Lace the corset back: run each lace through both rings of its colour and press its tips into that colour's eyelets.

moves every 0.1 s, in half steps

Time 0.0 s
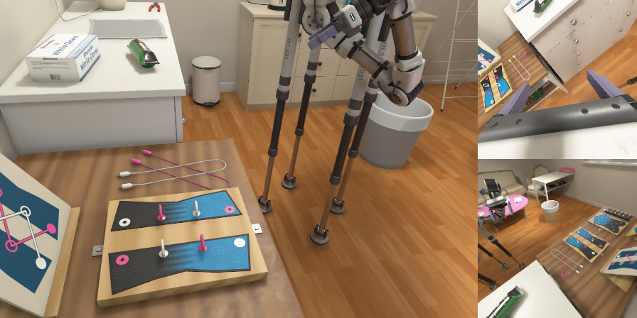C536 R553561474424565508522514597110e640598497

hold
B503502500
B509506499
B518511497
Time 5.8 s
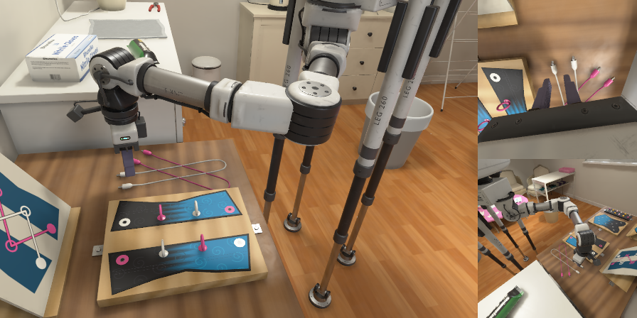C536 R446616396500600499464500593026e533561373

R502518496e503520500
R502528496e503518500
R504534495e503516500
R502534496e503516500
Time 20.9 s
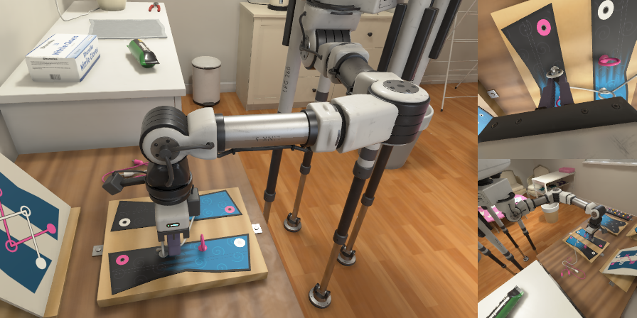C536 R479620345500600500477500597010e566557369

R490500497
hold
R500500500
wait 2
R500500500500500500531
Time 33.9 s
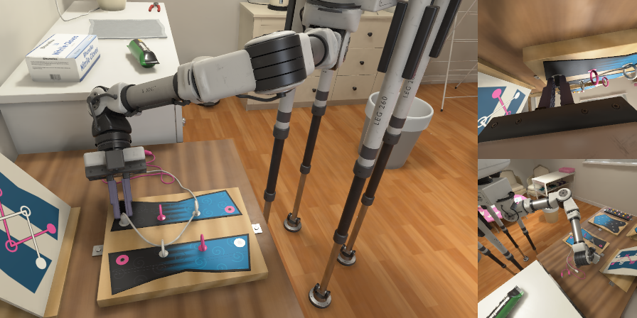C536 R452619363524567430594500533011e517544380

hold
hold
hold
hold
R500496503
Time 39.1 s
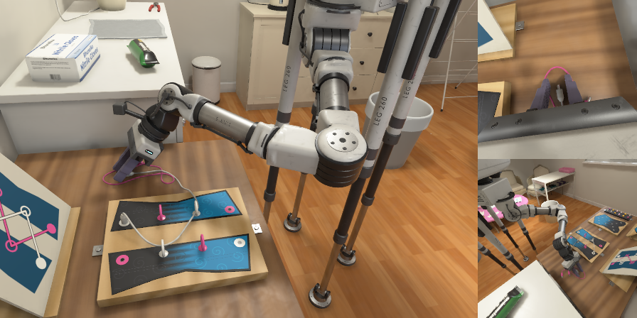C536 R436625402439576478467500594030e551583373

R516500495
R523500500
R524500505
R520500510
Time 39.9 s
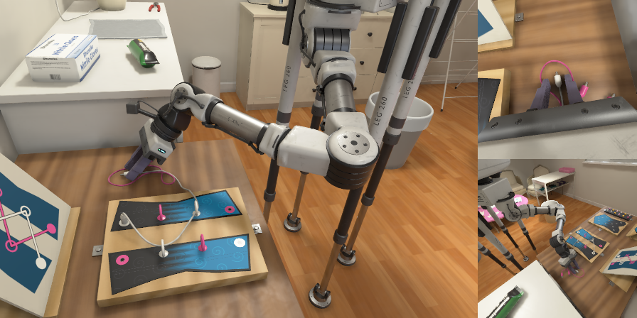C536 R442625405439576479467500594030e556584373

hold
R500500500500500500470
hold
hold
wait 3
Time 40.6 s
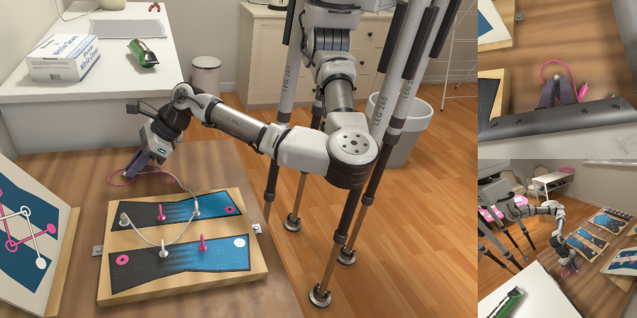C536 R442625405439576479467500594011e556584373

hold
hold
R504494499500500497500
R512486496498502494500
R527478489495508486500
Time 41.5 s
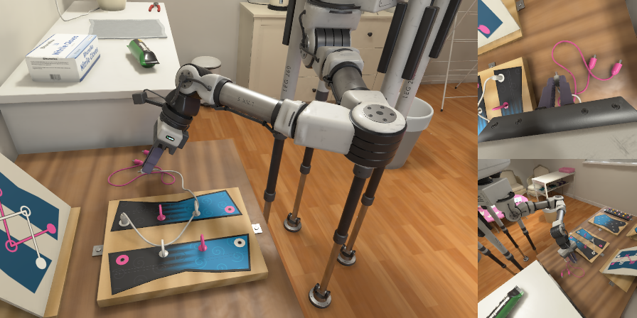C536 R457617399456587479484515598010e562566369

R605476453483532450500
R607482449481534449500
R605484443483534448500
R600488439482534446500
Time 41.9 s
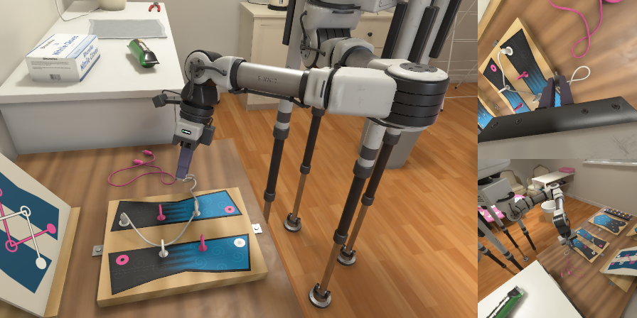C536 R479613388484596475516527595010e572548370

R592490436480534447500
R582492433480534447500
R571492431481534445500
R560494430481534445500
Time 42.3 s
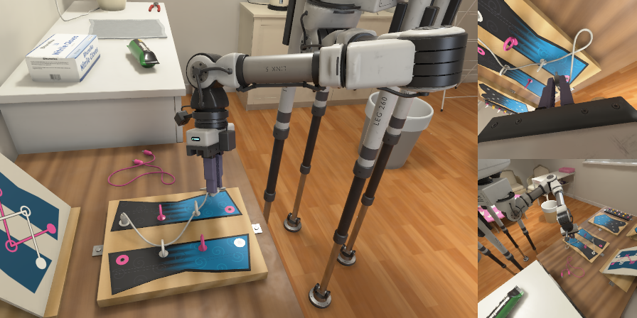C536 R497611375513592463550527583010e574535373

R550498430480534447500
R539500433481534449500
R532502436480534450500
R523508445482530456500
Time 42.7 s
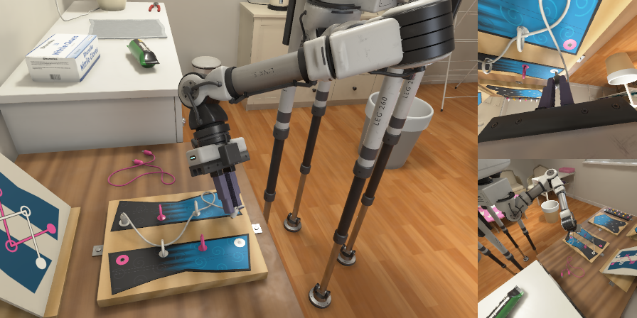C536 R506611360534576445576512564010e566527375

R516512455486524465500
R509512468492516476500
R504510482496508488500
R503508490498504494500
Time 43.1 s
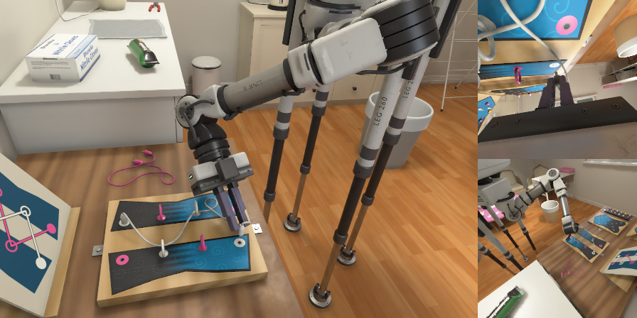C536 R509613353540565435585500553010e560527374

hold
R500502500500500500500
hold
hold
hold
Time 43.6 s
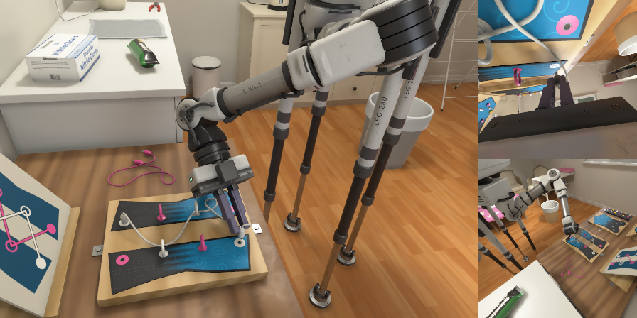C536 R509614353540564435585500552010e560527374

R500506500
R499512498
R499516498
R500516500
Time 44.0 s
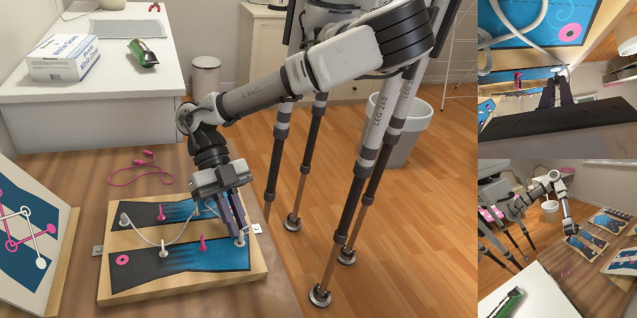C536 R509616352540564435585500552010e559528374

R500512500
R500508500
R499506498
hold
hold
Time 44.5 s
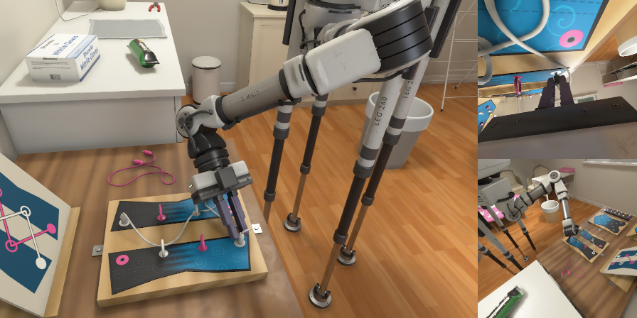C536 R509617352540564435585500552011e558529373

R499512498
R499520498
R498524501
R500528500
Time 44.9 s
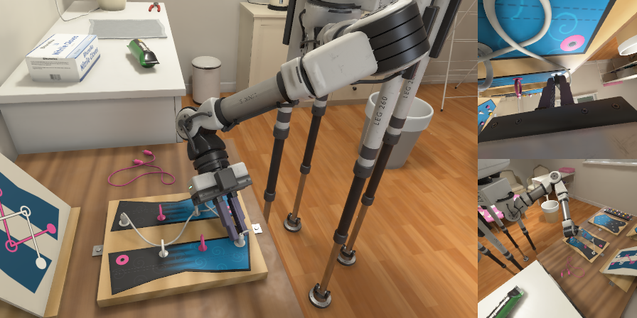C536 R509618353541563434585500552011e557531373

R500526497
R500520497
hold
hold
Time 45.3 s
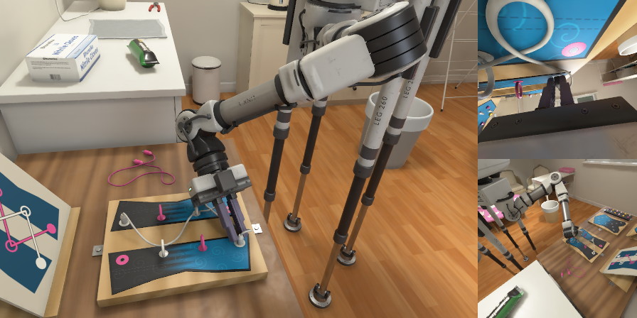C536 R509619353541563433585500552011e556531373

R500510497
R500502497
R500500497
hold
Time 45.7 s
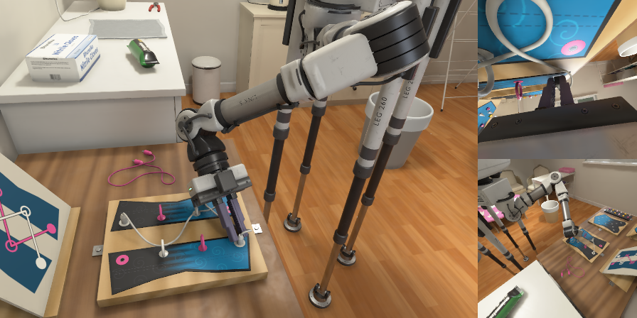C536 R509619353540564435585500552011e557531373

hold
R500500497500500500515
hold
hold
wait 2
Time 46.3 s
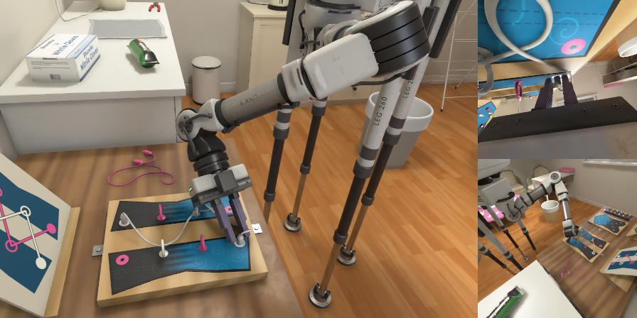C536 R509619352540564435585500552025e558531373

hold
R500498503
R496492505
R490484513502498503500
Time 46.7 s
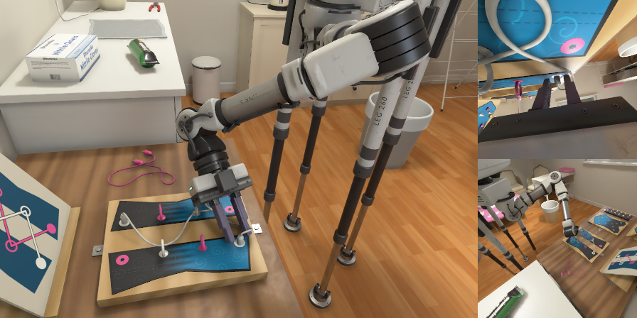C536 R509619353540564435585500552026e558530373

R484476525506496508500e508492501
R475470537514494515500e518494501
R464470552521490524500
R452478566530486533500
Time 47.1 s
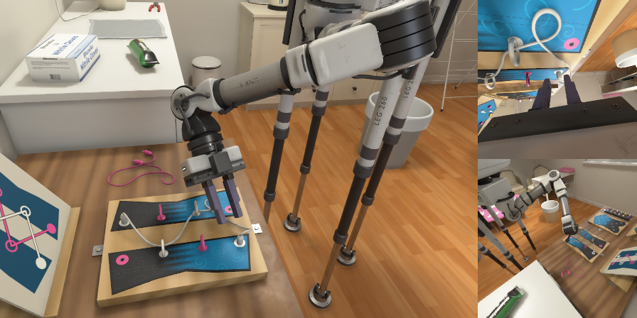C536 R503613360535574443582504557026e561529374

R441486578535484539500
R434492585536482541500
R429498592535484539500
R427502596533484537500
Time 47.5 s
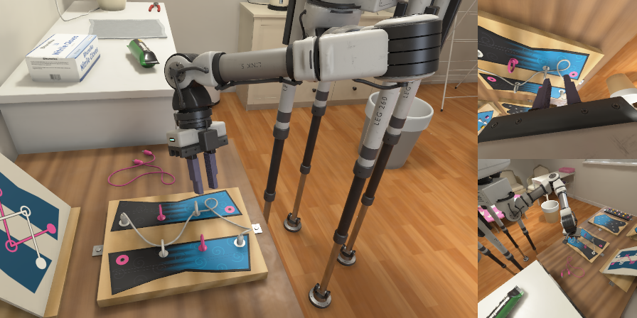C536 R489610378516593467573511568026e563534372

R425506597534484535500
R424506598533486533500
R423508596531486534500e479562489
R424510595532486536500
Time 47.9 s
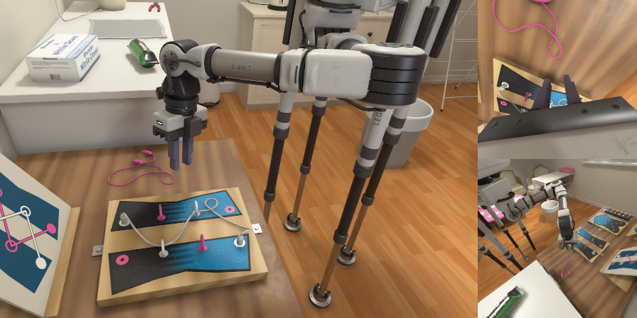C536 R473611399494599490561511578026e559545370

R424512595533484537500
R426512591535484539500
R428514587536484541500
R437514576535484539500
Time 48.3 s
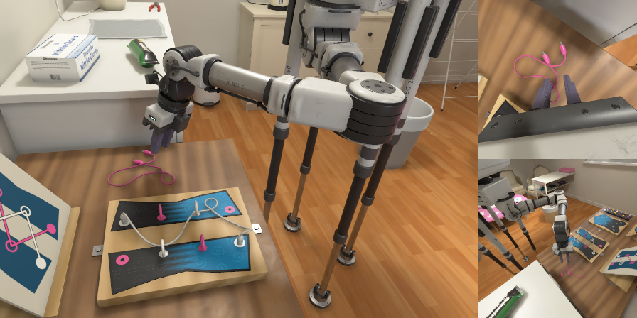C536 R457614418466593512549506587026e557560369

R449514559528486534500
R466514541521490524500
R479512526514494515500
R490506513
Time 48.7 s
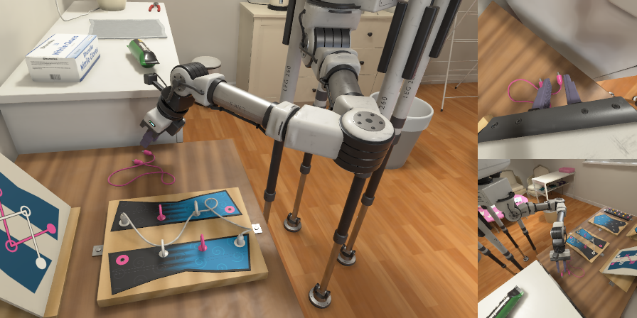C536 R449616427449583523541500591026e558573370

hold
hold
R500502500
hold
R500506500
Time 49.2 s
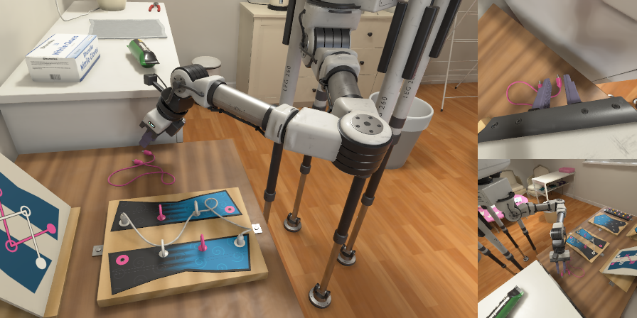C536 R449617428448582523541500591026e557574370

R502516499
R502528499
R500538500501500502500
R500536500
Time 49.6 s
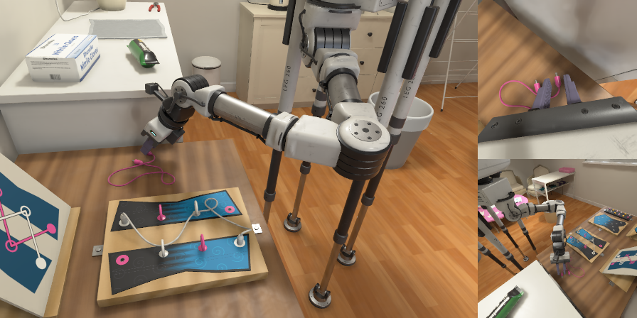C536 R449623428448582524541500591026e558577371

R502524499
R502512499
R499506498
hold
hold
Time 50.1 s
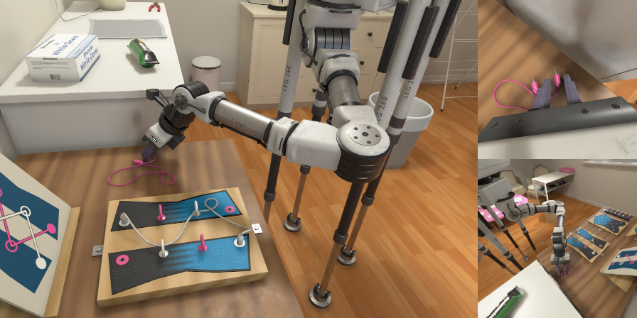C536 R449626428448582524541500591025e559579371

R500500500500500500474
hold
hold
hold
hold
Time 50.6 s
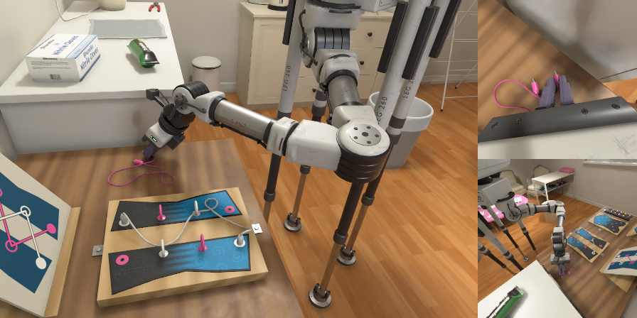C536 R449626428448582524541500591010e559579371

hold
hold
R506492495
R513482488500498500500
R526468475500494500500
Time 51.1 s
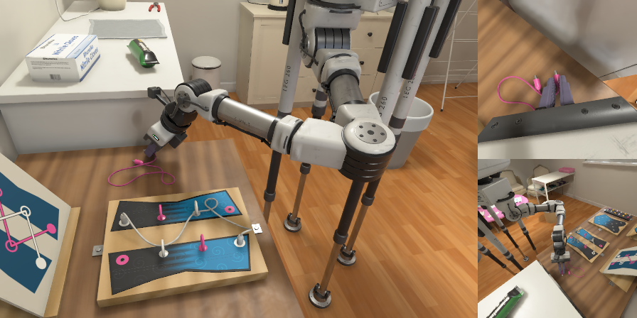C536 R451623426447582523540500592010e561578371

R541462464500490500500
R557460449499488498500
R568462438499486498500
R574468432500484500500
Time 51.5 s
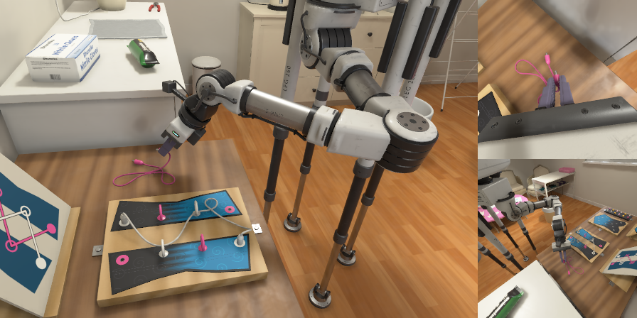C536 R463615414445582517531500595010e577573372

R576476428500484500500
R576484425500486500500e605496539
R576486425500486500500e597498545
R574490422500484500500e589498548
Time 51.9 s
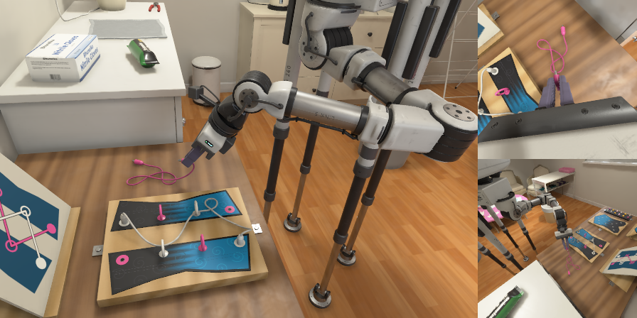C536 R480611399443582511520500598010e600571380

R571492418499482498500
R566494415502482499500
R562496413502480499500
R554500406500478500500
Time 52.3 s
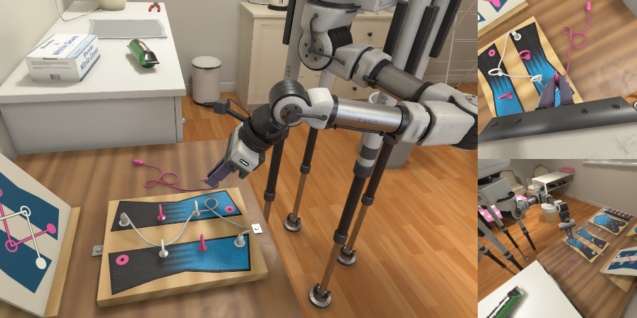C536 R494610380443582504506499600010e615570390

R545502401499474498500
R534508399500472500500
R522512400500472500500
R512516413498474501500
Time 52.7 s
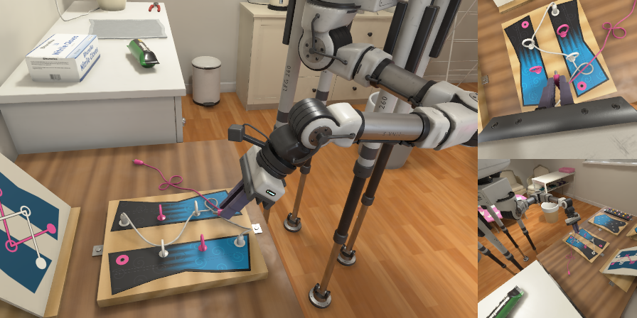C536 R501612359443582493486499599010e619570393

R505516431497478500500
R501514454499484498500
R499510473500492500500
hold
